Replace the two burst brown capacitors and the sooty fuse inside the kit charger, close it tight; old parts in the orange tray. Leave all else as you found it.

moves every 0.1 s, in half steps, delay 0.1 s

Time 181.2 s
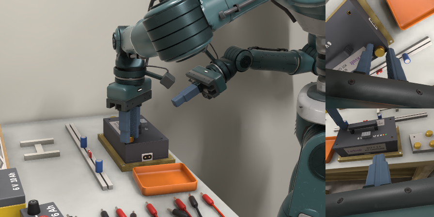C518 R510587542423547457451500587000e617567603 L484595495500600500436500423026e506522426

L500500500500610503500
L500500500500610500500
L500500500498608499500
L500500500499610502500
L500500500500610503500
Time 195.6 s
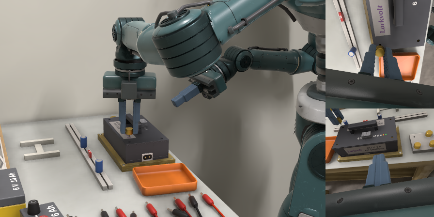C518 R510587542423547457451500587000e618566603 L484588495500600500600500499016e510527425

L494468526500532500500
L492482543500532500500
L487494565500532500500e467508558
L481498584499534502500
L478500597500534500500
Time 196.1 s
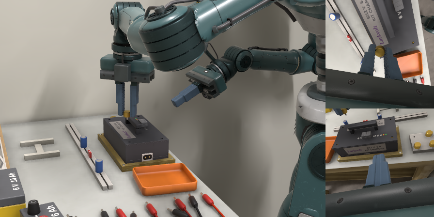C518 R510587542423547457451500587000e618566603 L481583509500600500595500470017e502528437

L478500600502532501500
L477498601502532501500
L478498600500532503500
L478500600500532500500
L480502598500534500500
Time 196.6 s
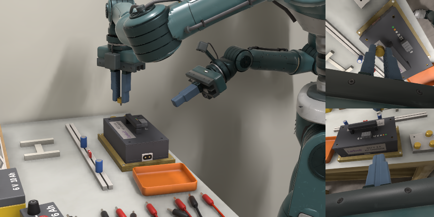C518 R510587542423547457451500587000e618566603 L475583535500600500582500443016e496529464

L483502585502534501500
L486506566502532501500
L490520546502532501500
L493532530502532501500
L497546513500532500500
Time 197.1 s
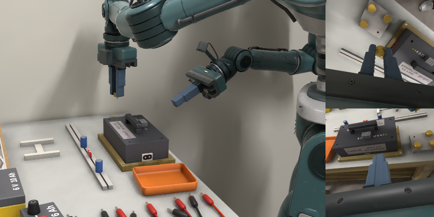C518 R510587542423547457451500587000e618566603 L471587551500600500561500421016e496528481

L499554504500532500500
L500550500502532501500
L500538500500530503500
L500522500499520502500
L502508501500508500500
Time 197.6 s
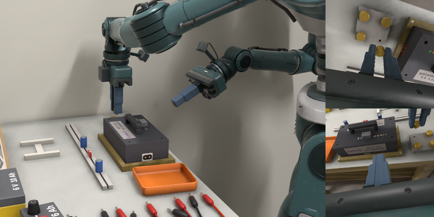C518 R510587542423547457451500587000e618566603 L471598552500600500539500408016e498531483

L500500500
hold
hold
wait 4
L500510500
L502522501
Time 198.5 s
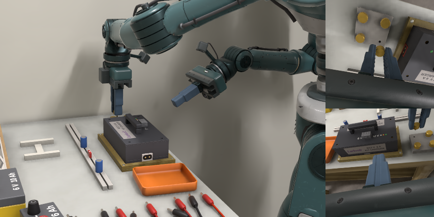C518 R510587542423547457451500587000e618566603 L471598552500600500538500408016e498531483

L502528501
L502524501
L500516500
hold
hold
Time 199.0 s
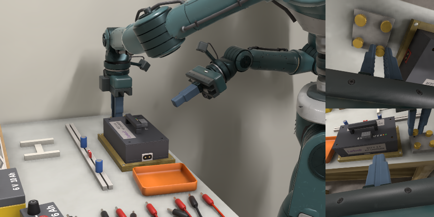C518 R510587542423547457451500587000e618566603 L472604552500600500538500408016e500533484

hold
L500502500
L500506500
L502510501
L502510501
L500510500
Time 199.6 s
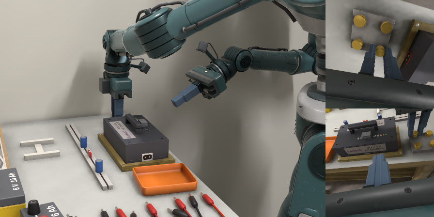C518 R510587542423547457451500587000e618566603 L472606552500600500538500408016e500533485

L500510500
L500508500
L500500500
hold
hold
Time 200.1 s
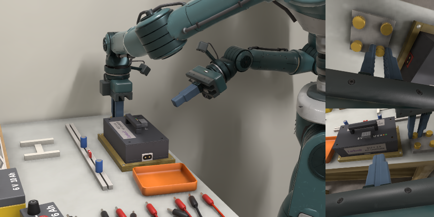C518 R510587542423547457451500587000e618566603 L472607552500600500538500408016e500534485

hold
hold
hold
L500500500500500500510
hold
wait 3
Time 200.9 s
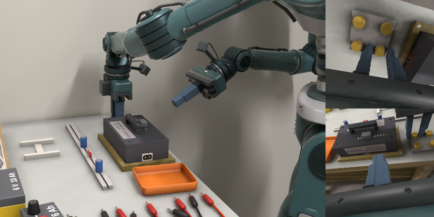C518 R510587542423547457451500587000e618566603 L472607552500600500538500408026e500534485

hold
R496500492499502502540 L498490499
R493502484499504504540 L498476499500508500500
R490502478498504506540 L500456500500544500500
R490502478496504507540 L502444501500582500500
R488502480496506507540 L500438500499604502500
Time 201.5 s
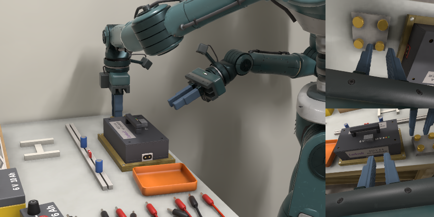C518 R508588538420543458454499589025e618568597 L472598552500600500509500400026e497530483

R490502478498506506540 L501444498499608502500
R490502478496504505540 L506454492499608502500
R488502480496504505537e495506478 L509468486500600500500
R493502486499504504500e488500505 L506484490500564500500
Re478494532
